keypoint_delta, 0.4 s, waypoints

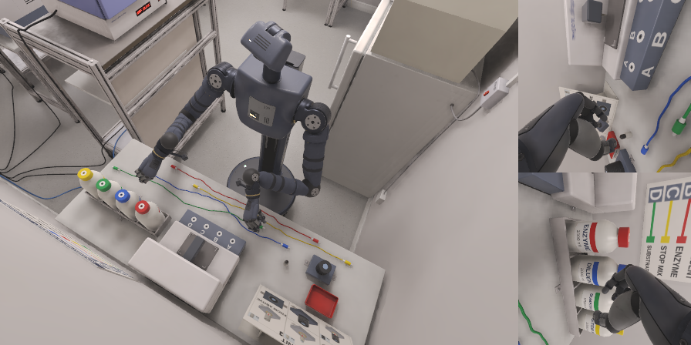R -473 1082 572, -71 70 7, -10 0 -99, 20, tips 15 22 124, 15 71 125, 6 44 74, -10 40 66, -21 39 60. L 58 1113 356, 58 71 -40, 57 0 82, 21, tips 15 -22 124, 15 -71 126, 6 -44 75, -10 -40 66, -21 -39 60. Base. Camera 2060, 4 87 49, 100 -5 0

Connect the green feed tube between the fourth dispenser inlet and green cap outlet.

R376539559505497518497497529t500499500i500500500m500500500l500500500 L494555521507501521510501509t500500500i500500500m500500500l500500500 B500500500
